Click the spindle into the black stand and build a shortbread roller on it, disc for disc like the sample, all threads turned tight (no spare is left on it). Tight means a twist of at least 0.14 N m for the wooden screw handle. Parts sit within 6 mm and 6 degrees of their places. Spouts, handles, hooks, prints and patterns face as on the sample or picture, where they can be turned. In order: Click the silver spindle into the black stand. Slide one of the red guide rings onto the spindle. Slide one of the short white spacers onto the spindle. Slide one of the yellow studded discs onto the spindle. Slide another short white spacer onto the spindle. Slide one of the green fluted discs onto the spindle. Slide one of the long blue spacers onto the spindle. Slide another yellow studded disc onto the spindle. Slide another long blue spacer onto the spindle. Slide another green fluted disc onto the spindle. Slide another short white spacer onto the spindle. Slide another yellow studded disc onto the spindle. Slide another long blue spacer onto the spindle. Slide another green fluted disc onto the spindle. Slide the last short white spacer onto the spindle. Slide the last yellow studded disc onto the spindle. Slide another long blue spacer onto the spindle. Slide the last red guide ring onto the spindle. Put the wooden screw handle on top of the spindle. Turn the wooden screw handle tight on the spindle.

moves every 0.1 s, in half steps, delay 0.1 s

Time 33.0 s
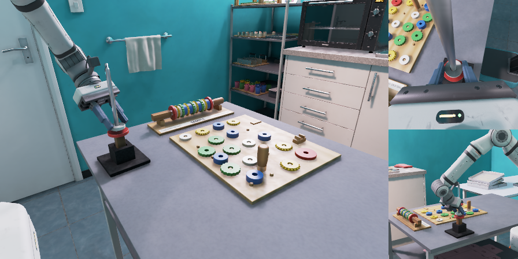C525 R444565405558571459442500418040e415462358

R500504500500500500500
hold
hold
hold
R485488511500500500512
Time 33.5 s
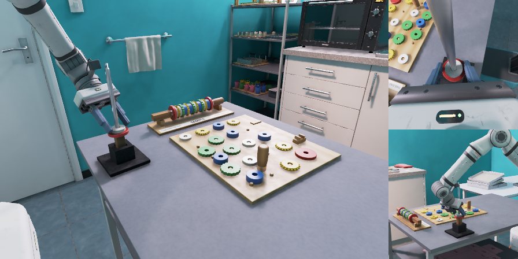C525 R444566405558571459443500418049e415463359

R471478523
R471474538
R484476550500496500500
R518488570500490500500
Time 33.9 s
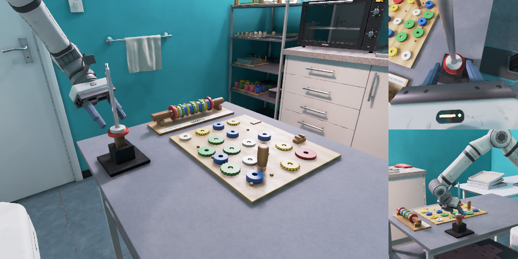C525 R440563409558571459443500418061e413464360

R548502581500482500500
R572514584500476500500
R585518579501472499500
R590520570501470499500
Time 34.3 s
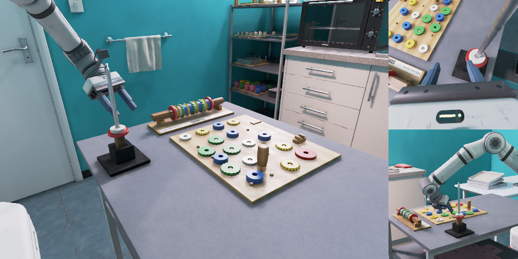C525 R447562425562571466452499412061e416471366

R597522563501470499500
R601522556501470499500
R603522550501470499500
R603520547500468500500
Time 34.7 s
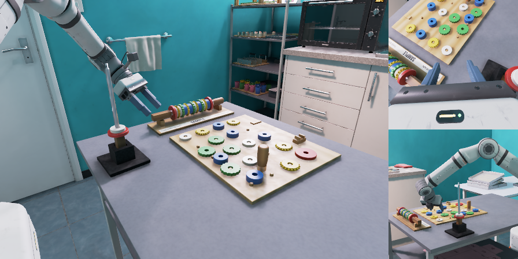C525 R466567438568571479471500404061e423477371

R604520546501468501500
R606520541503470500500
R607522540501470499500
R605522538500470500500
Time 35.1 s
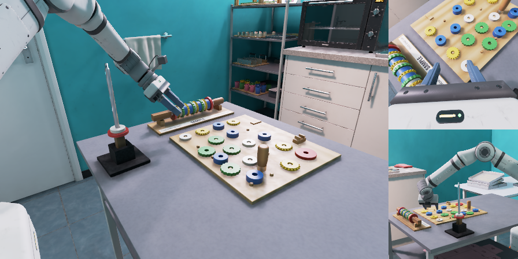C525 R487571448570571494491500400061e434482373

R605522538500470500500
R607520537501470499500
R605520536501470499500
R602520536501474499500
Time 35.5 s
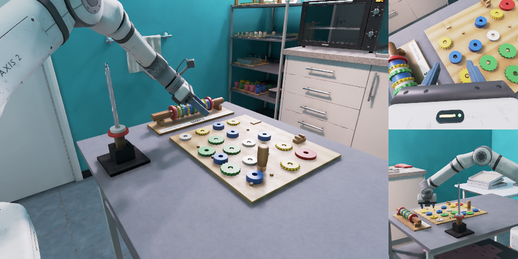C525 R509576457570571508512499401061e445488374

R595518532501478499500
R573514523501486501500
R549508514
R523504507
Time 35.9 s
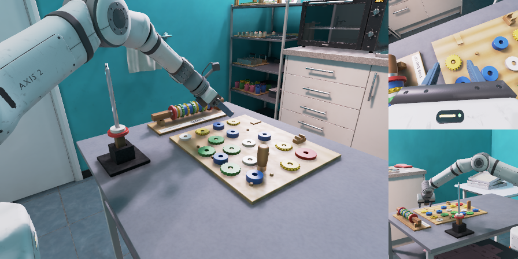C525 R527580463568571518527500404061e455498375

R507502504501498499500
hold
hold
R507512501
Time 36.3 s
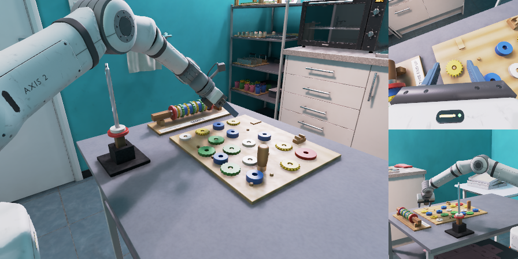C525 R530580465568571520528500404061e457500375

R513526504
R516538503
R510538504
R504532501
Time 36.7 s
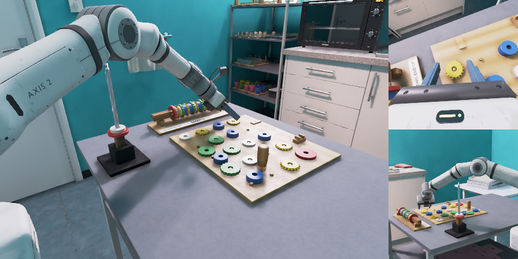C525 R532585465568571520528500404061e459504376

R501520501500500500460
R501510499500500500460
R501502499500500500460
hold
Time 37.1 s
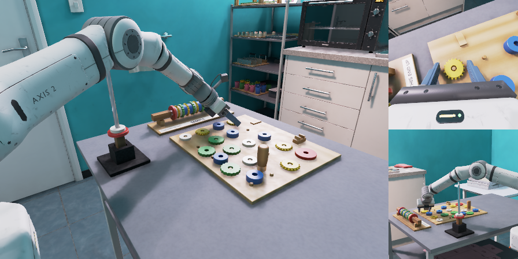C525 R533590465568571520528500404060e459508377

R501498501500500500460
R500500500500500500490
R500500500500500500490
R500498500500500500490
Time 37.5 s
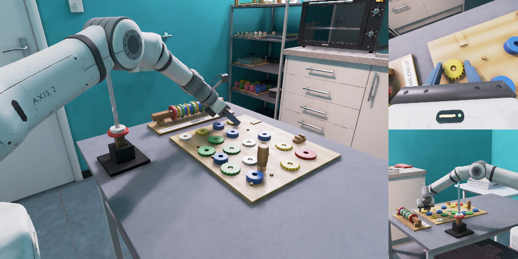C525 R533590465568571520528500404049e459508377

hold
hold
hold
R499476499
R493452496500502500500
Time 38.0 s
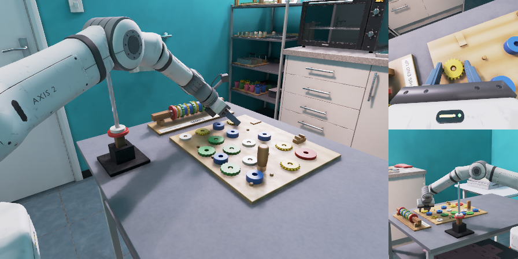C525 R533589465568571520528500404049e460508377

R478424486500504500500
R459416474500508500500
R444412463500514500500
R434418457500520500500
